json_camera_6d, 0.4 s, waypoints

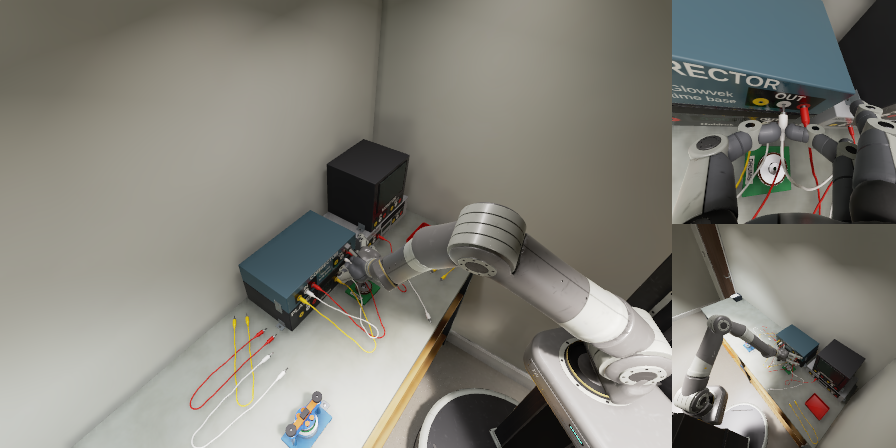R 48 132 1177, -36 0 93, 66 -70 26, 4, tips 0 -16 159, 30 95 177, 0 11 161, -30 95 176. Base. Camera 1017, -1 -75 -67
{"arm": {"position": [0.048, 0.132, 1.177], "rotation": [-0.656, -0.710, -0.254, 0.661, -0.704, 0.261], "gripper": 0.004, "thumb": [0.000, -0.016, 0.159], "index": [0.030, 0.095, 0.177], "middle": [0.000, 0.011, 0.161], "ring": [-0.030, 0.095, 0.176]}, "base": [0.000, 0.000, 0.000]}

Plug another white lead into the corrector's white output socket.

{"arm": {"position": [0.046, 0.131, 1.179], "rotation": [-0.658, -0.711, -0.249, 0.662, -0.704, 0.260], "gripper": 0.000, "thumb": [0.000, -0.004, 0.151], "index": [0.030, 0.094, 0.177], "middle": [0.000, -0.009, 0.147], "ring": [-0.030, 0.094, 0.176]}, "base": [0.000, 0.000, 0.000]}
